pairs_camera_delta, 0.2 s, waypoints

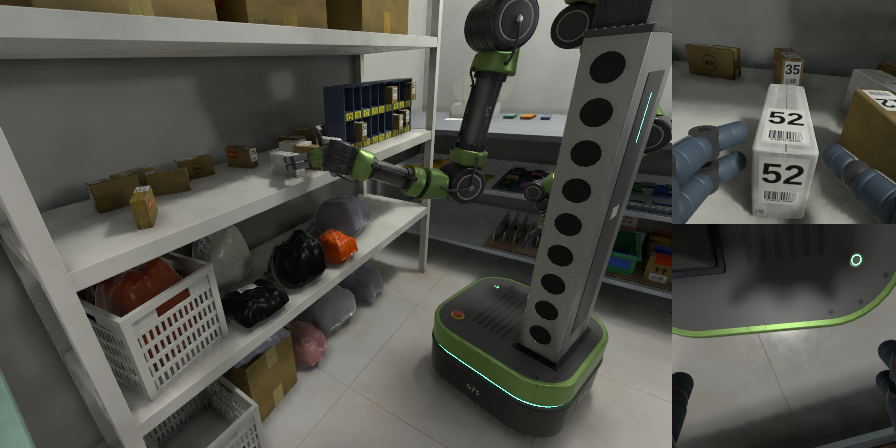R 796 101 1281, 6 91 41, -61 -30 74, 126, tips 0 -75 146, 12 74 147, -12 74 147. L -119 -194 1026, -76 -3 65, 61 -36 71, 52, tips 0 36 145, 12 -34 146, -12 -34 146. Base. Camera 1114, -6 -91 -41

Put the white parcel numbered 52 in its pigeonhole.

R: position x=+0 y=+0 z=+0 rotation rx=+0.1 ry=+0.1 rz=+0.1 | L: position x=+0 y=+1 z=+1 rotation rx=+0.0 ry=+0.0 rz=-0.1 grip=+1 thumb thumb_x=+0 thumb_y=+0 thumb_z=+0 index index_x=+0 index_y=+0 index_z=+0 middle middle_x=+0 middle_y=+0 middle_z=+0 | base forward=+0 left=+0 turn_left=-0.1
